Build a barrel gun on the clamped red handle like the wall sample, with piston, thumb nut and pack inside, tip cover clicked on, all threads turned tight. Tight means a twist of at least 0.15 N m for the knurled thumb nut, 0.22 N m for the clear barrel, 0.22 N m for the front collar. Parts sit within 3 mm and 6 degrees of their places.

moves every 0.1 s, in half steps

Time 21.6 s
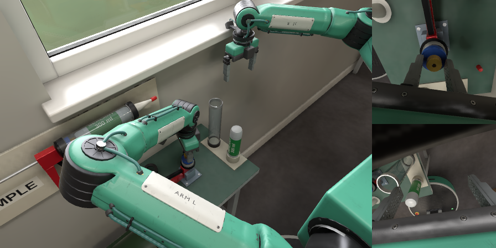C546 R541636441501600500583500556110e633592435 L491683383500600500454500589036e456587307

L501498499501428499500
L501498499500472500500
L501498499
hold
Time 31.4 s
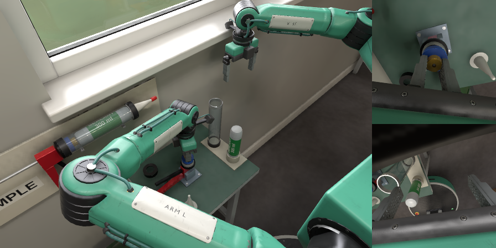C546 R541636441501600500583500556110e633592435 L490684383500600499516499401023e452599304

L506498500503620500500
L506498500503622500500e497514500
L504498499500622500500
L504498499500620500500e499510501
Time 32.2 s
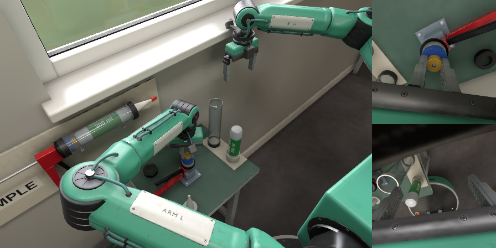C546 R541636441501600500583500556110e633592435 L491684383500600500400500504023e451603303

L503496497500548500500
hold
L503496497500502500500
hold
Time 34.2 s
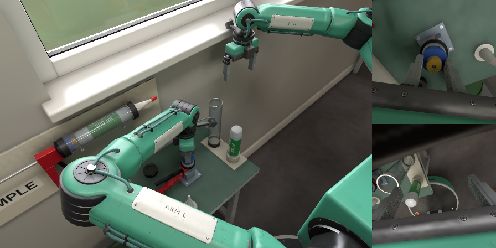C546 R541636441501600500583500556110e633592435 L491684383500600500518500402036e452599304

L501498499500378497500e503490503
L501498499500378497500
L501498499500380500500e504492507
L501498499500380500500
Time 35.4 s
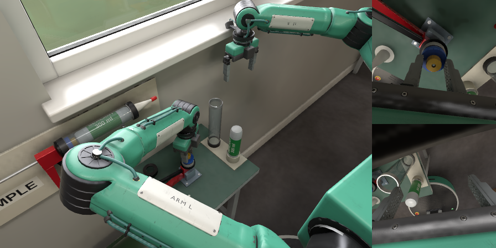C546 R541636441501600500583500556110e633592435 L491684383500600500529500596036e455591306

L501498499500380497500e507486507
L501498499499380499500
L503496500500380500500
L501498499500406500500e509488508
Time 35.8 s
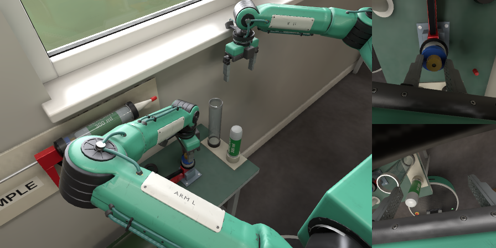C546 R541636441501600500583500556110e633592435 L491684383500600500445500583036e456588307

L501498499500452500500
hold
hold
hold
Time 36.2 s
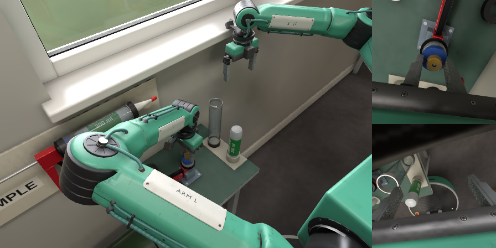C546 R541636441501600500583500556110e633592435 L491684383500600500428500570036e457586307

L501498499500500500481
hold
hold
hold
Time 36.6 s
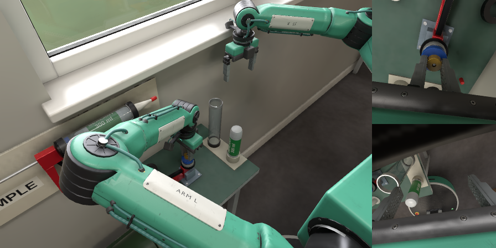C546 R541636441501600500583500556110e633592435 L491683383500600500428500570023e457586307

L501498499500528500500
L501498499500574500500e494516500
L501498499501608501490
L501498499501618501500e491520497
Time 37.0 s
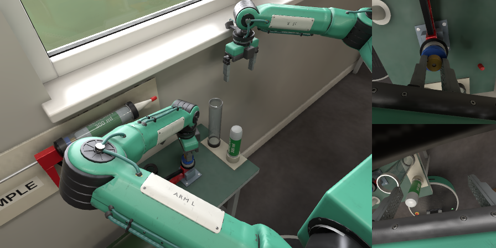C546 R541636441501600500583500556110e633592435 L491684383500600500478500597023e456589306

L501498499501620501500
L501498499501620501500e494518500
L500498500501620501500
L500498500501620501500e494516497
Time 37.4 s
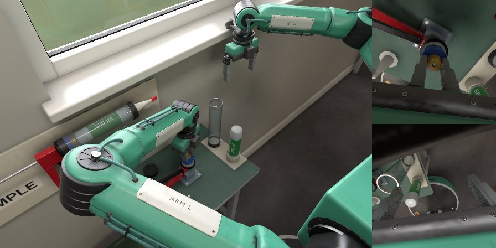C546 R541636441501600500583500556110e633592435 L491684383500600499561500579023e454593305

L500498500501622501500
L501498501501622501500e496514499
L501498501501620501500
L501498501501620501500e497514503
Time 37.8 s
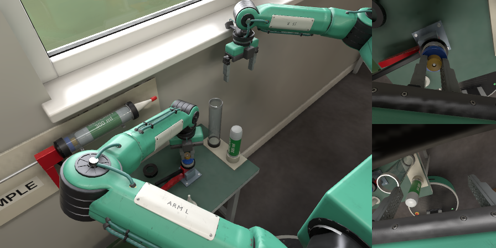C546 R541636441501600500583500556110e633592435 L491684383500600499600500503023e453596305

L501498501501620501500
L504498501501620501500e497510500
L504498501501620501500
L504498501501622501500e497512500
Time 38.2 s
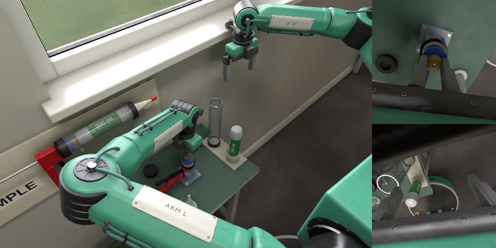C546 R541636441501600500583500556110e633592435 L490684383500600499565500424023e452598304

L504498501503622500500
L504498501503620500500e499510501
L506498500501620501500
L506498500501620501500e499510501
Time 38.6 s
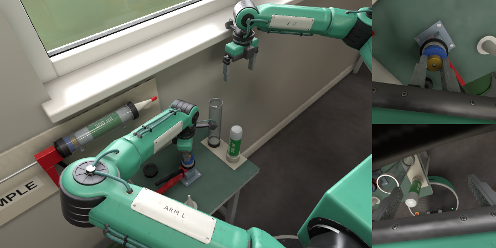C546 R541636441501600500583500556110e633592435 L490684383499600499483499402023e451600304

L506498500501622499500
L504498499501622499500e499510501
L504498499501620501500
L504498499501620501500e500508503
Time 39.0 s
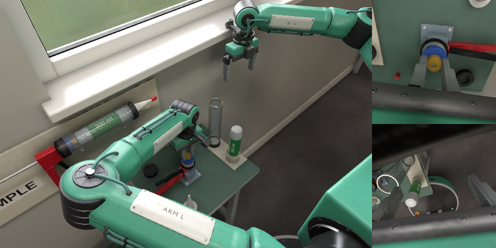C546 R541636441501600500583500556110e633592435 L490684383499600500413499451023e451602303

L504498499500620500500
L504498499500620500500e500506503
L503498497500594500500
L503496497500548500500
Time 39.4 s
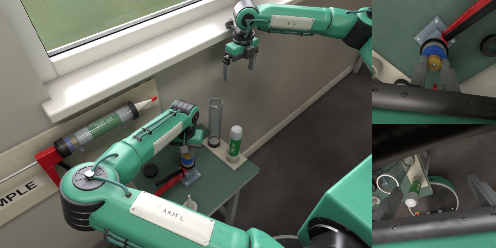C546 R541636441501600500583500556110e633592435 L491684383500600500403500523023e451603303

hold
hold
L503496497500500500513
hold
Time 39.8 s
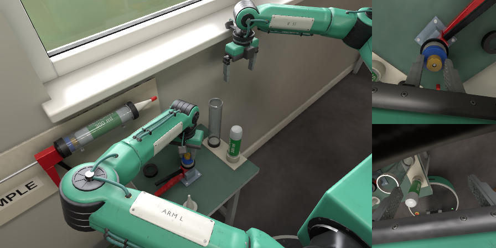C546 R541636441501600500583500556110e633592435 L491684383500600500403500526036e451603303

hold
hold
L500500500500492500500
L501500499500452500500
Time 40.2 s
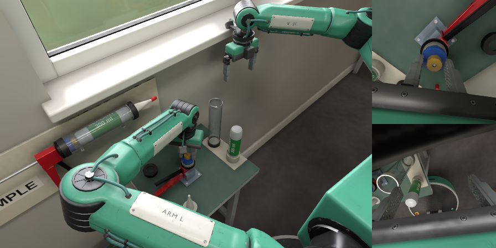C546 R541636441501600500583500556110e633592435 L491684383500600500402500520036e451603303

L501498499500408500500e503496506
L501498499500388500500
L501498499500384500500e503494506
L501498499500384500500
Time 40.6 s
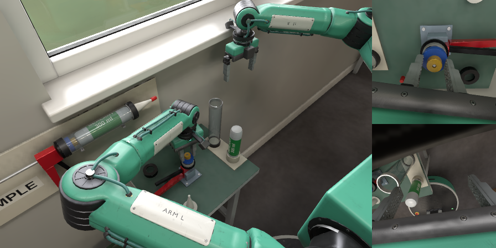C546 R541636441501600500583500556110e633592435 L491684383500600500418500442036e451602303

L501498499501384499500e504494507
L501498499500384497500
L501498499499382499500e504492507
L501498499500382500500
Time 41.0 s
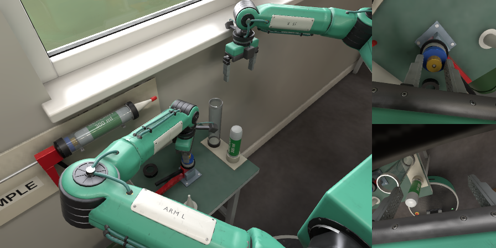C546 R541636441501600500583500556110e633592435 L491684383500600500491500400036e451601303

L501498499500384500500e504492507
L501498499500384500500
L501498499499384499500e504490507
L501498499499384499500
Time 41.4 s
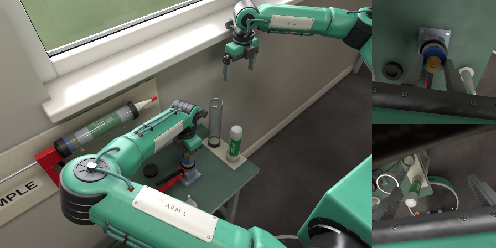C546 R541636441501600500583500556110e633592435 L491684383500600500569500428036e452598304

L500498500500384500500e506490508
L501498499500382500500
L501498499501382499500e504490504
L501498499501384499500
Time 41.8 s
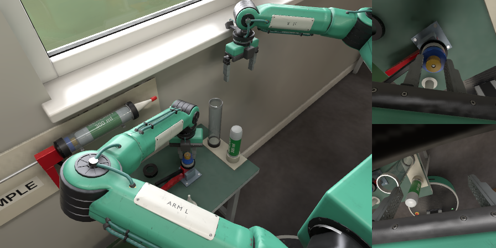C546 R541636441501600500583500556110e633592435 L491684383500600500600500506036e453596304

L501498499499384499500e506490508
L501498499499384499500
L501498499500384500500e506486506
L501498499500384500500
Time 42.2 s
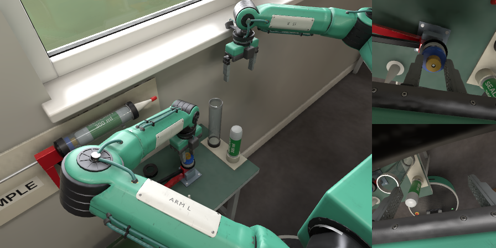C546 R541636441501600500583500556110e633592435 L491684383500600500561500579036e454593305

L501498499500382500500e506488506
L501498499501382499500
L501498499501384499500e507486507
L501498499499384499500
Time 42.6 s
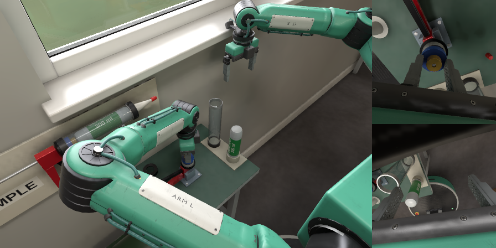C546 R541635441501600500583500556110e633592435 L491684383500600500480500598036e455590306

L501498499500392500500e510484510
L501498499500432500500
L501498499500474500500
hold
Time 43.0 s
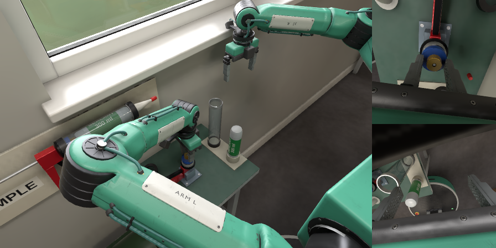C546 R541636441501600500583500556110e633592435 L491684383500600500442500581036e456588307

hold
L501498499500500500481
hold
hold
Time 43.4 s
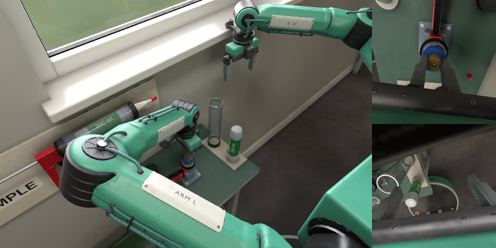C546 R541636441501600500583500556110e633592435 L491684383500600500442500581023e456588307

hold
L501498499500508500500
L501498499500546500500
L501498499501588501490e493516499
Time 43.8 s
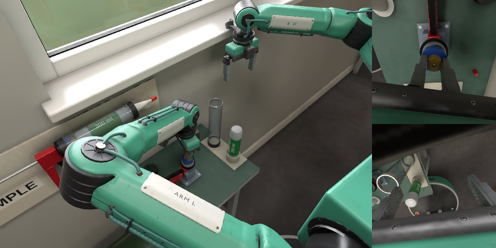C546 R541636441501600500583500556110e633592435 L491684383500600500462500592023e456589306

L501498499501608501500
L501498499501612501500e496516501
L501498499500612500500
L500498500501612501500e494516497
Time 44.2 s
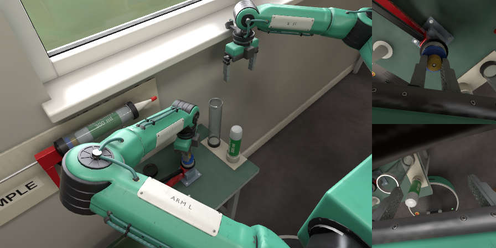C546 R541636441501600500583500556110e633592435 L491684383500600500541500591023e454592306

L500498500501612501500
L500498500501612501500e497516503
L501498501501612501500
L501498501501612501500e499512504
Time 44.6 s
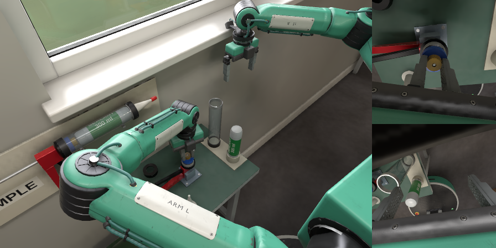C546 R541636441501600500583500556110e633592435 L491684383500600500595500531023e453595305

L501498501501612501500
L501496501501612501500
L501496501501612501500e497512500
L504496501501612501500
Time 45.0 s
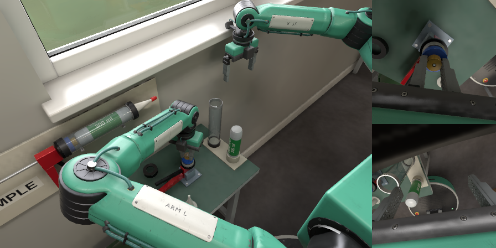C546 R541636441501600500583500556110e633592435 L490684383500600499588500452023e452598304

L504496501501612501500e499508501
L504496501501612501500
L504496501501614501500e499510501
L506496500501612501500
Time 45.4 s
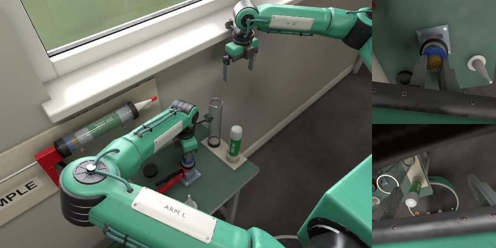C546 R541636441501600500583500556110e633592435 L490684383500600499523499403023e452600304

L506496500503612500500e499508501
L506496500501612499500
L504496499500614500500e499510501
L501498499501606501500
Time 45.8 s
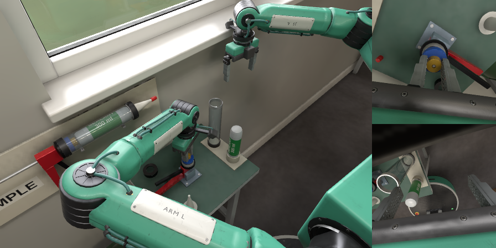C546 R541636441501600500583500556110e633592435 L491684383500600499446499416023e451601304

L501498501501568501500
hold
L503498500
hold
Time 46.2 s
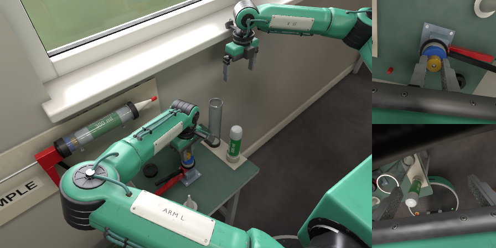C546 R541636441501600500583500556110e633592435 L491684383500600500430499429023e451602303

L503498500501502499540
L503498500501502499540
L501498499500500500537
hold
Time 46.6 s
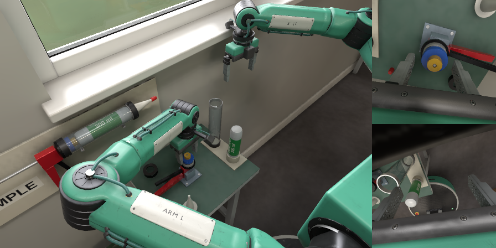C546 R541636441501600500583500556110e633592435 L491684383500600500430500429072e451602303

hold
hold
R506498494 L501494499
R527496481 L503476500500496500500e504486504
R550492465 L506456506500488500500e507476507
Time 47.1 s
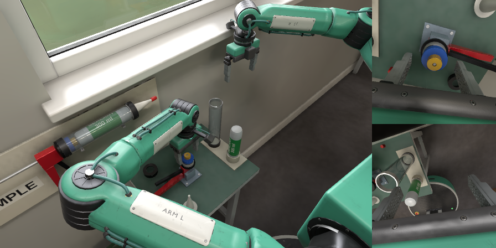C546 R543636440501600500583500556110e635592435 L491682383500600500430500428072e451601303

R573488451 L523442528500464500500e517470528
R582488443 L539438552500438500500e531470555
R588490440 L548436568500424500500e541468570
R587490439499500501500 L548436571500420500500e546464570
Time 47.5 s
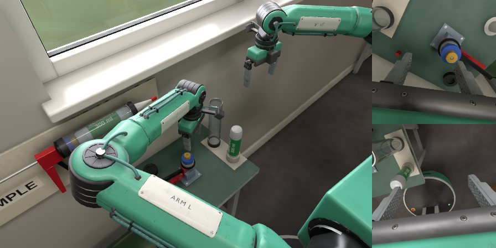C546 R559634429500600500583500556110e651592435 L497669393500600500463500407072e457594312

R585488438 L546436570500418500500e551462568
R588488438 L548434568500418500500e553466566
R588488438 L548438566501422499500e556466563
R582488441 L548442563501428499500e559468557
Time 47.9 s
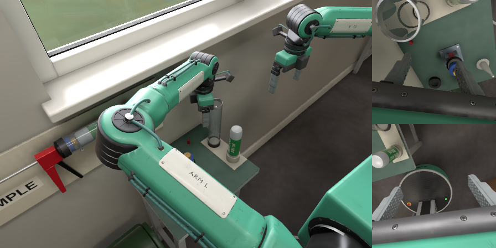C546 R578632416499600500583501556110e668592433 L507656408500600500522500402072e468586325

R568490449 L549446559500434500500e560472556
R550492462 L550454551500440500500e559478551
R526494478 L540472539501454499500e546488542
L527492524501472499500e530496526
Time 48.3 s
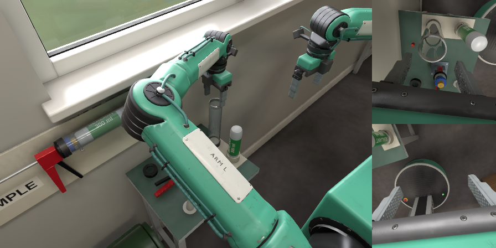C546 R589630409499600500583501556110e678592431 L517647420500600500561500421072e479580336

L511500508500488500500e513506515
L501500501500496500500e504506507
hold
hold
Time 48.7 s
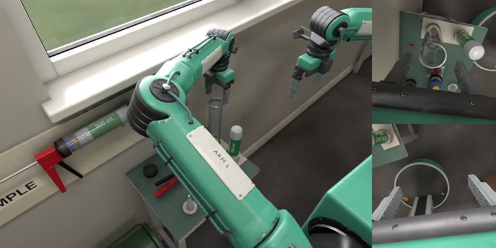C546 R589630409500600499583501556110e678592431 L518647422500600500565500424072e481580337

hold
hold
R499498496 L499498496
R500496494
L499498496
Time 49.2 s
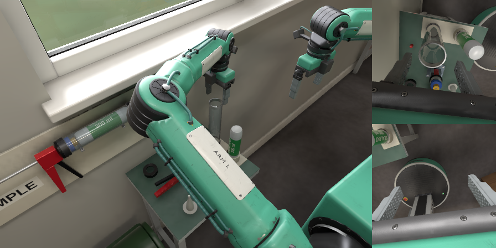C546 R589630408500600499583501556110e678592431 L518647421500600500565500424072e481580337

hold
hold
R497498497
L499510499
L497528500
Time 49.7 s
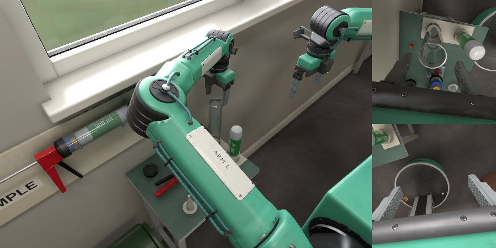C546 R589630408500600499583501556110e677592431 L518649422500600500565500424072e481581337

L497546500
L499554499
L500552497e499524510
L500540497
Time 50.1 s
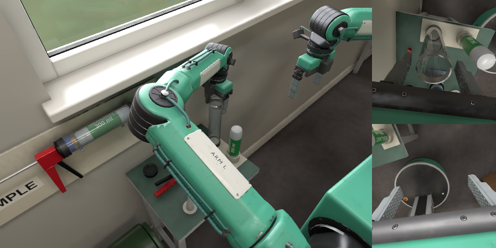C546 R589630408500600499583501556110e677592431 L518660422500600499565500424072e480586339

L500526497
hold
R500498497
hold
hold
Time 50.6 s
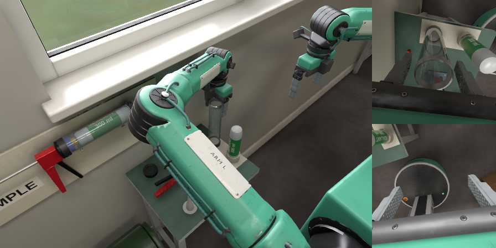C546 R589630408500600499583501556110e678592431 L518662422500600500565500424072e480587339

L500498497500500500472
hold
hold
hold
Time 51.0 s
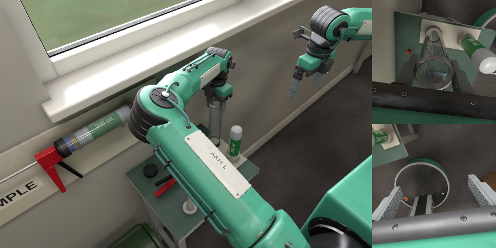C546 R589630408500600499583501556110e678592431 L518662422500600499565500424052e480587339

L499484499
L499460499
L499442496503496500500
L496442490501492501500e503470489
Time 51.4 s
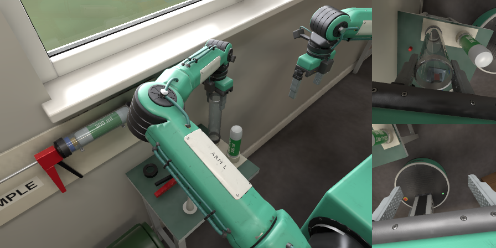C546 R589630408500600499583501556110e678592431 L518654422500600500567500425052e480585338

L484444473500474500500e494464475
L467444448500450500500e475458451
L452442429500430500500e463454431
L448436422499422499500e466450423
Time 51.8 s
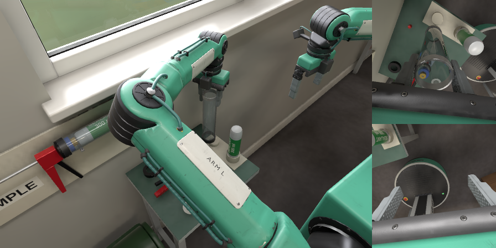C546 R589630408500600499583501556110e677592431 L510643411499600500590501457052e475575328

L448434422499418499500e470450418
L449434423500418500500e475452417
L448440422500418500500e479456416
L445450422499422499500e479466416
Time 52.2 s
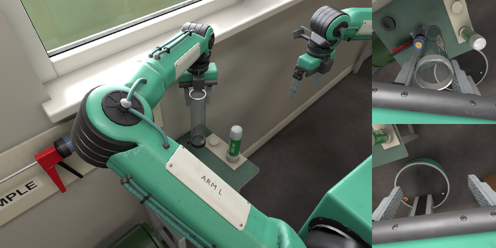C546 R589630408500600499583501556110e678592431 L499630394500600500599500516052e470564309

L445470427499430499500e479478421
L449494434500442500500e479492432
L464516454500460500500e482502458
L484532479500482500500e488510489
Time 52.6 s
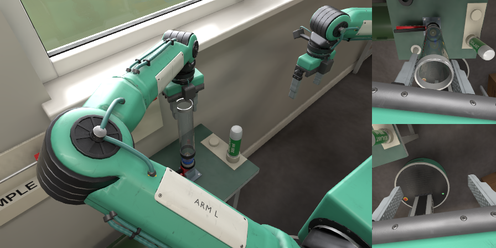C546 R589630408500600499583501556110e678592431 L490630383500600500586500551052e465562294

L499530496
L503516500
L501502499500500500500
hold
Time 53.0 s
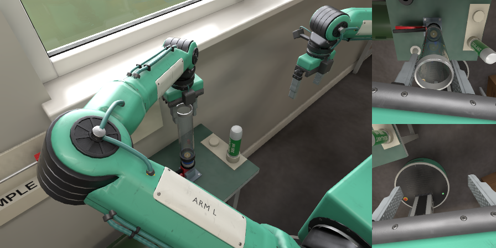C546 R589630408500600499583501556110e677592431 L491634383500600500586500551052e464563295

hold
L500498500
hold
L500502500
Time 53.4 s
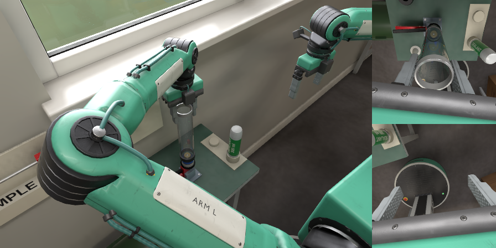C546 R589630408500600499583501556110e677592431 L490634383500600500586500551052e464563295

L500506497
L500510497
L500512497
hold
